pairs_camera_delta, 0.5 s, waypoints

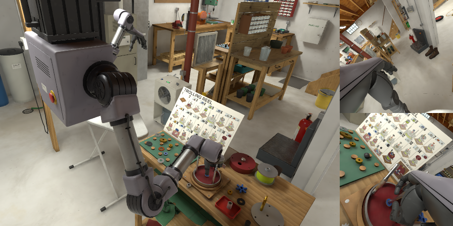R 181 269 1045, -8 87 48, 45 -40 80, 8, tips 15 29 108, 22 61 110, 5 45 63, -12 42 57, -27 39 52. L -208 -419 1445, -7 86 51, -73 30 -62, 96, tips 15 12 123, 26 -105 124, 5 -106 125, -16 -106 122, -40 -102 103. Base. Camera 805, 7 -86 -51

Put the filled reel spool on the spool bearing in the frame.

R: position x=+0 y=+1 z=+0 grip=+4 thumb thumb_x=+0 thumb_y=-2 thumb_z=+0 index index_x=+0 index_y=+4 index_z=+0 middle middle_x=+0 middle_y=+0 middle_z=+0 ring ring_x=+0 ring_y=+0 ring_z=+0 little little_x=+0 little_y=+0 little_z=+0 | L: position x=+0 y=-1 z=-1 thumb thumb_x=+0 thumb_y=+0 thumb_z=+0 | base forward=+0 left=+0 turn_left=+0.0
